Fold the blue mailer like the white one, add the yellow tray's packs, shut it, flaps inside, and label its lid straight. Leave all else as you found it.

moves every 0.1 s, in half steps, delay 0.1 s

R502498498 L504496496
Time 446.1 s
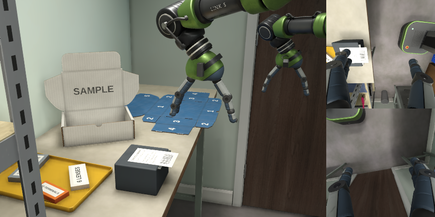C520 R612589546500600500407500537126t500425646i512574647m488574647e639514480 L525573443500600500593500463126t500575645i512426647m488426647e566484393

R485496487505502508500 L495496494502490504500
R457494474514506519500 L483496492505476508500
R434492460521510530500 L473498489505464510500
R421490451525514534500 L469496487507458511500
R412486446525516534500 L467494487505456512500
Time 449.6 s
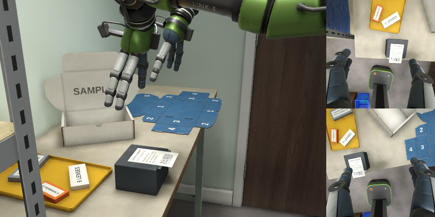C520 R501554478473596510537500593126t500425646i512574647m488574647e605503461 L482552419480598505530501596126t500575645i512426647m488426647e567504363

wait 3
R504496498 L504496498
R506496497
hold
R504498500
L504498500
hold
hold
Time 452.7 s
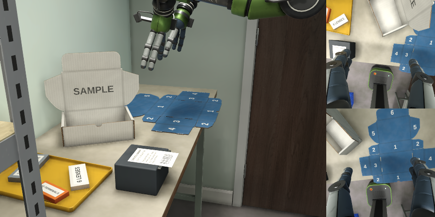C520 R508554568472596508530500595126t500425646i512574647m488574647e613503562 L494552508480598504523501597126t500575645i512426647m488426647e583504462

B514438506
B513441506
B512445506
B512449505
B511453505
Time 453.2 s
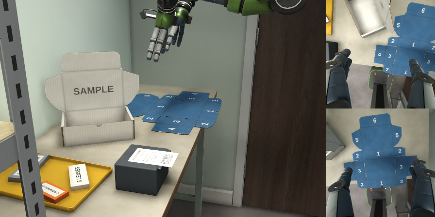C520 R508554598472596508528500596126t500425646i512574647m488574647e614504593 L496552538480598503520501598126t500575645i512426647m488426647e586504492

B509458504
B507464504
B507469503
B506475503
B504482502
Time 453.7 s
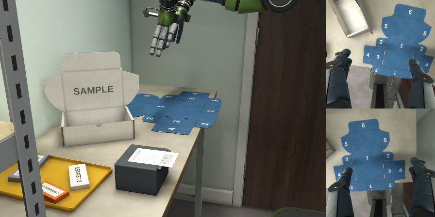C520 R509554616472596507526500596126t500425646i512574647m488574647e614504612 L497552556479598503519501598126t500575645i512426647m488426647e587504511

B502488501
B501494500
hold
hold
hold
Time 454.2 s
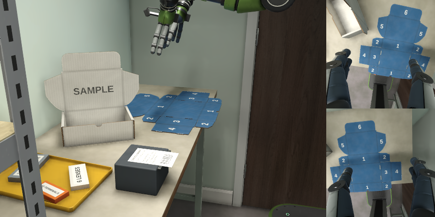C520 R509554620472596507526500597126t500425646i512574647m488574647e614504615 L497552560480598503519501598126t500575645i512426647m488426647e588504514

hold
hold
hold
hold
hold
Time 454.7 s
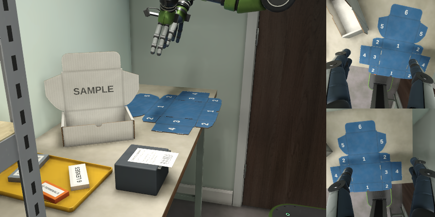C520 R509554620472596507526500597126t500425646i512574647m488574647e614503615 L497552560480598503519501598126t500575645i512426647m488426647e588504514

hold
hold
R502506500e494502501 L502506500e494502503
R502516500e494514501 L502516500e494514503
R502530500e494526501 L502528500e494528503
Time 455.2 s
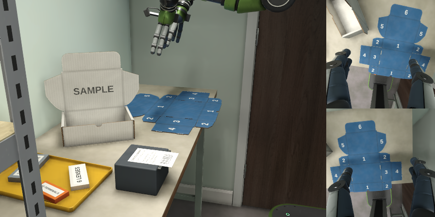C520 R509555620472596507526500597126t500425646i512574647m488574647e614505615 L497552560480598503519501598126t500575645i512426647m488426647e587505514

R502540500e494538501 L502540500e496538500
R502552500e496544500 L502552500e496544500
R502560500e496548500 L502560500e496548500
R504560500e496548500 L504560500e496550500
R504554500e496548500 L504556500e496548500
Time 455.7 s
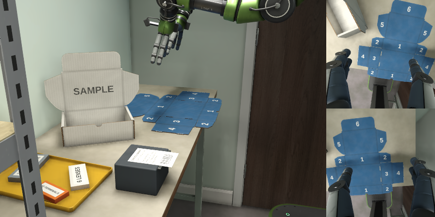C520 R508566620472596507526500597126t500425646i512574647m488574647e614515615 L497563560480598503519501598126t500575645i512426647m488426647e588515514

R504550500e496546500 L504552500e496548500
R502546498e494546501 L502548498e494546501
R502548498e494546501 L502548498e494548501
R502550498e494548501 L502550498e494548501
R502550500e494548501 L502548500e494548503
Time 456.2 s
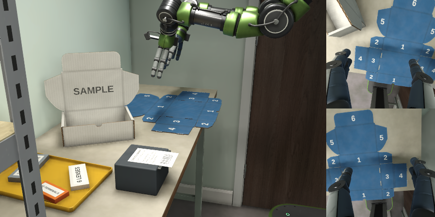C520 R509577620472596507526500597126t500425646i512574647m488574647e614526615 L497575560480598503519501598126t500575645i512426647m488426647e588527514

R502550500e496548500 L502548500e496548502
R502550500e496548500 L502548500e496548502
R504550500e496548500 L502550500e496548500
R504548500e496548500 L502550500e496548500
R502550500e496548500 L502552500e496548500
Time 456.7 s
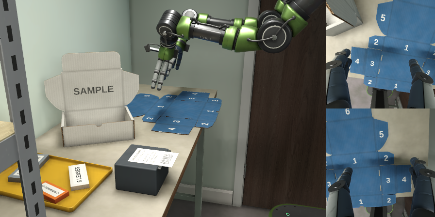C520 R509589620472596507526500597126t500425646i512574647m488574647e614537615 L497586560480598503519501598126t500575645i512426647m488426647e588538514

R502550500e494548501 L502550500e496548500
R502550500e494548501 L504548500e496548500
R502548500e496548500 L502548500e496548500
R502548500e496548500 L504548500e496548500
R502542500e496548500 L502544498e496548500
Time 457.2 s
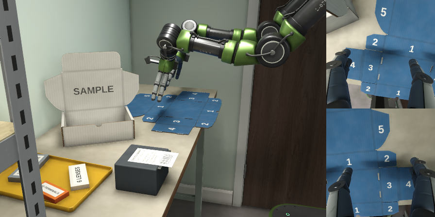C520 R509600620472596507526500597126t500425646i512574647m488574647e614548615 L497597560480598503519501598126t500575645i512426647m488426647e588549514

R502534498e496544500 L502534498e494544501
R502520498e496530500 L502520498e494530501
L502508500
hold
hold
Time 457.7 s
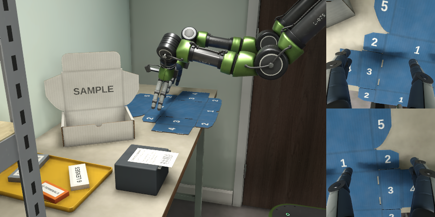C520 R508606620472596507526500597126t500425646i512574647m488574647e614555615 L497603560480598503519501598126t500575645i512426647m488426647e587556514

hold
R498526496 L486530503503508508500
R495550494 L471558507505514514500
R495558492 L469570507506514516500
R497548494500502502500 L476560506503510512500
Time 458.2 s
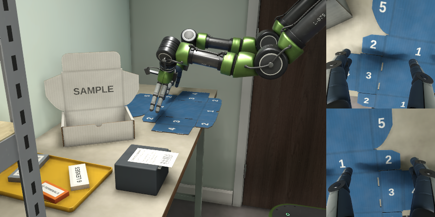C520 R508611619472596507526500597126t500425646i512574647m488574647e613554615 L494609561475597506524500597126t500575645i512426647m488426647e586554514

R502536496 L492546503
R510530497 L506536501
R531518489 L532522495
R556508481 L557510489
R576506473 L579506482
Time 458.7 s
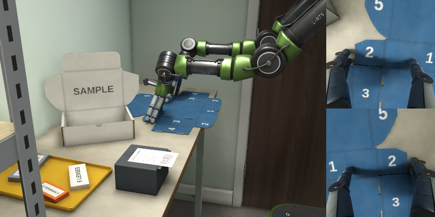C520 R510617618471595508527500596126t500425646i512574647m488575646e617557613 L494617561472596507527500596126t500576645i512426647m488425646e589557513

R582506470500500498500 L586506480
R562504478m500497501 L567504486m500502501
R537500486 L539502490m500503501
R514482497m500495502 L516482496
R502460502 L502460498m500504502
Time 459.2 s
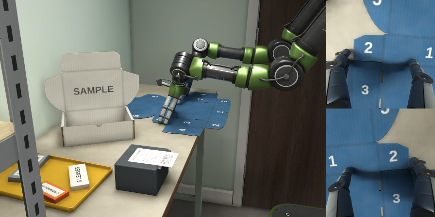C520 R521617614471595508525499597126t500425646i512574647m488576645e627564611 L505617558471595508528501596126t500575645i512426647m488424646e599564510

R495438507m500496502 L494440497
R493432509m500500501 L490432497m500501500
R495452507m500501500 L492452497m500499500
Rm500501499 L496474498
hold
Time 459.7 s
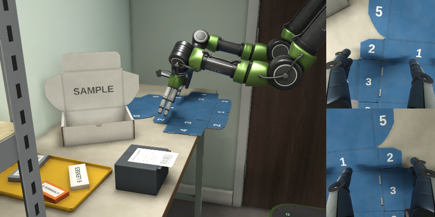C520 R520607615472596508526500596126t500425645i512574647m488573647e625563611 L504607558472596507527500596126t500575645i512426647m488426647e597563510

R502496500
hold
Rm500501500
Rt500487493i500498500m500497500
R502500500t500478487i500484505m500483505
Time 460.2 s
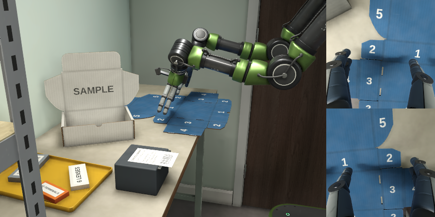C520 R520606615472596508527500596126t500425645i512574647m488574646e625563611 L504606558472596507527500596126t500575645i512426647m488426647e597563510

Rt500478486i500483505m500483505
Rt500483488i500482504m500482504
Rt500489491i500482503m500482503
Ri500482502m500482502
Ri500482501m500482501
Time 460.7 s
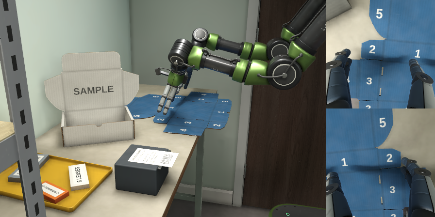C520 R520606615472596508527500596126t500398628i512550652m488550652e625563611 L504606558472596507527500596126t500575645i512426647m488426647e597563510

Ri500482500m500482500
Ri500482499m500482499
Ri500483498m500483498
Ri500483497m500483497
Ri500483496m500483496
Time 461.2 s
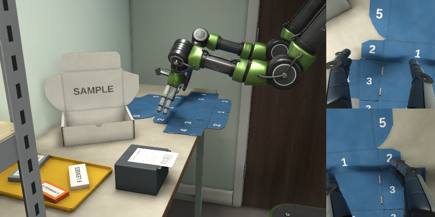C520 R520606615472596508527500596111t500396626i512524652m488523652e625563611 L504606558472596507527500596126t500575645i512426647m488426647e597563510

Ri500483495m500483495
Ri500484494m500484494
R501498506i500484493m500484493 L506498501502498500500
R490498539498496504500i500485492m500485492 L527498509502484496500
R479496576497492510500i500487492m500487492 L552500519501470492500
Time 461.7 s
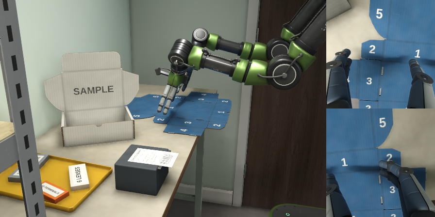C520 R520606616472596508526500596087t500396626i512500644m488499644e624563612 L504606558472596507526500597126t500575645i512426647m488426647e598563510

R470496605495490515500i500491493m500491493 L569502528501460490500
R467496618494488517500i500493494m500494494 L575502531501456490500
R467496620493488515500i500495495m500496495 L575500531501454490500
R467496618495488515500i500496495m500496495 L575500531501454488500
R467496616495490515500i500497495m500497495 L575502529503454488500
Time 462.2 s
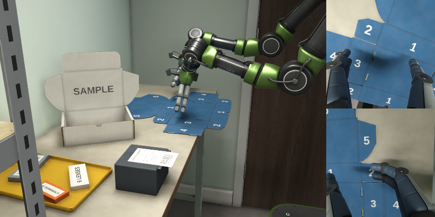C520 R512606639462592501518506598074t500396626i512487634m488487634e617555625 L519607563478598500495499600126t500575645i512426647m488426647e611569511

R470496609497490514500i500498495m500497495 L573502529503454488500
R479494576497494510500i500498495m500498495 L575502529503454488500
R492496539i500498495m500498495 L575502529501456488500
Ri500498495m500498495 L573508527501456490500
Ri500498495m500498495 L569516524501460490500
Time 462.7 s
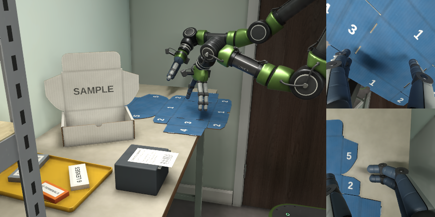C520 R507606656455589496512510599070t500396626i512483626m488483626e610545635 L535608570488599496462500592126t500575645i512426647m488426647e620572511

Ri500498495m500498495 L548532516501472494500
Ri500498495m500498495 L525544508502486496500
Ri500499495m500499495 L508548503502494500500
R502502498502500502500i500499495m500499495 L504544500504498504500
R506524499506504503500i500499495m500499495 L506528497508500517500
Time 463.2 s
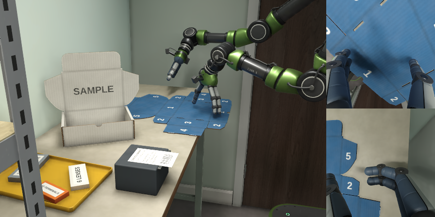C520 R507606656455589497513510599067t500396626i512480618m488480618e610545635 L542615573493600495447500585126t500575645i512426647m488426647e625573509

R510548499509510505500i500499495m500499495 L510512495511500531500
R516566498511514505500i500499495m500499495 L511504493514500541500m500501500
R518570498509512505500i500500495m500500495 L511504493514502543500
R525558492500508502500i500500495m500500495 L510504495511502531500m500502500
R531542485490502499500i500500495m500500495
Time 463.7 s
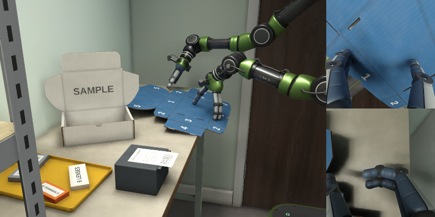C520 R509617656452588505519505598066t500396626i512479610m488479610e615551632 L543617573470595503450481584126t500576645i512426646m488425647e637576501

R536530474484498498500
R531522465482498500500
R517514448486500501500 Lt500498501
R504508435488504503500
R491502427492506505500t500501502
